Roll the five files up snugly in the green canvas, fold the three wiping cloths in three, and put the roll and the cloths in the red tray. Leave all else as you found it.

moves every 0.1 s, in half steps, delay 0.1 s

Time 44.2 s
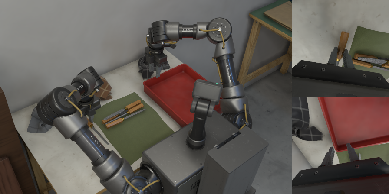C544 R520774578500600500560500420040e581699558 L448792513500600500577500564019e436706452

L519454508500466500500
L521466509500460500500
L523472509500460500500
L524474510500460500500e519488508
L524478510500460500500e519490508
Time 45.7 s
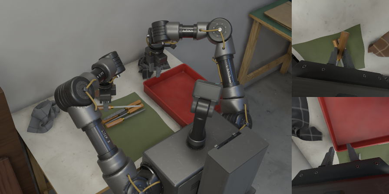C544 R520774578500600500560500420040e581699558 L467777521500600500486500599019e450699459

L524512510500460500500
L525516508500460500500
L523520507500460500500e511502515
L521526509500462500500e511502513
L521536509500468500500e504512519
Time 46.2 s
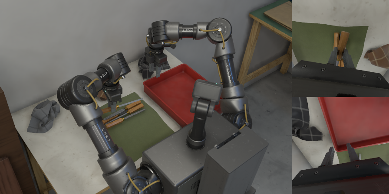C544 R520774578500600500560500420040e581699558 L473781523500600500452500588019e451701464

L521548509500476498500
L513552505
L507546504500496500500
L504530501
L502518500
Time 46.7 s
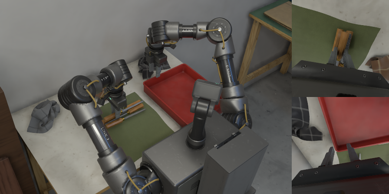C544 R520774578500600500560500420040e581699558 L477793525500600500440500580019e449707469

hold
L498504500500500500514
L500500500500500500509
hold
hold
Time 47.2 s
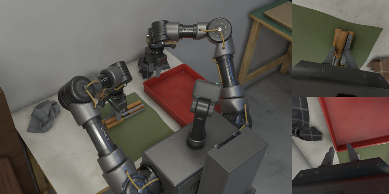C544 R520774578500600500560500420040e581699558 L477794525500600500440500580032e449708470

hold
hold
hold
hold
hold
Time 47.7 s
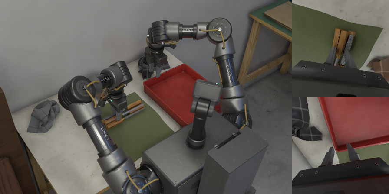C544 R520774578500600500560500420040e581699558 L477794525500600500440500580028e449708470

hold
hold
hold
hold
hold
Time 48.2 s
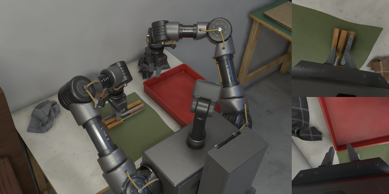C544 R520774578500600500560500420040e581699558 L477794525500600500440500580028e449708470

hold
hold
hold
hold
hold
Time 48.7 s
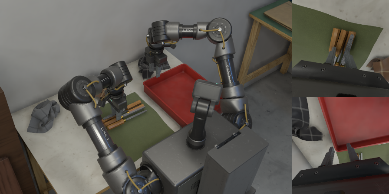C544 R520774578500600500560500420040e581699558 L477794525500600500440500580028e449708470

hold
hold
hold
hold
R485500493500500500495 L498488500
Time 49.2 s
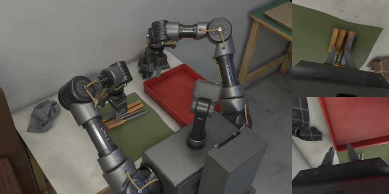C544 R520774578500600500560500420040e581699558 L477794525500600500440500580028e449708470

R469500485500500500492 L496474501
R448504474 L486462507
R435506469 L477458513
R429514468 L465462519
R429522468 L458474523500500500504
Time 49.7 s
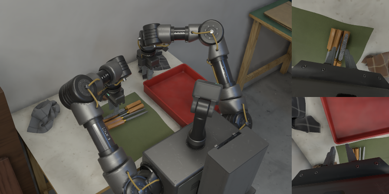C544 R509775573500600500560500420032e572700556 L474787527500600500440500580028e451705469

R433534469 L453488528
R439542472 L448500529e510502510
R448554474 L450512530
R456562478 L455522527
R469572485 L460536524
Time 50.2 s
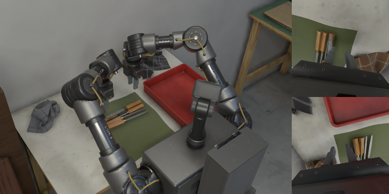C544 R494785565500600500560500420032e557707553 L461786534500600500440500580032e453705470

R477574491e476538515 L465546519
R489562495 L476552515
R497542497 L484552509
R500520498 L491542504
R500508500 L498532502
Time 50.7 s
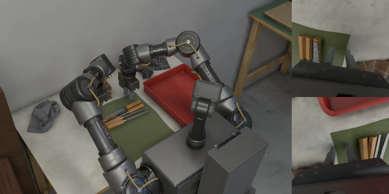C544 R489800563500600500560500420032e552715557 L455798538500600500440500580032e449713475

R500506500 L500522500
R500510500 L500514500
L500508500
hold
R500508500
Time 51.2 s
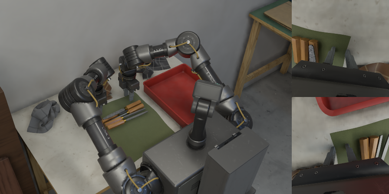C544 R489801563499600500560500420032e551716558 L454801538500600500440500580032e447716476

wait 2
R502506498500500500493 L502506498500500500493
R503504497500500500490 L503504497500500500490
R503504495 L503504495
R503504497500500500492 L503504495
R505504497 L503504497500500500492
R505504497500500498496 L503504497498500500490
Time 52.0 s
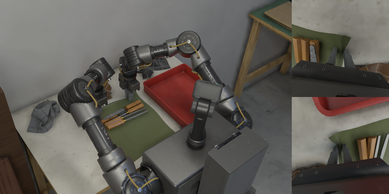C544 R490801562499600500560500420014e552716558 L455801537500600501440499580022e447716476

R505504497 L503504497498500500495
R503504497500500500496 L503504495500500500494
R505504497 L503504495
R505504495498500500495 L503504495500500500495
R505504495 L503504495
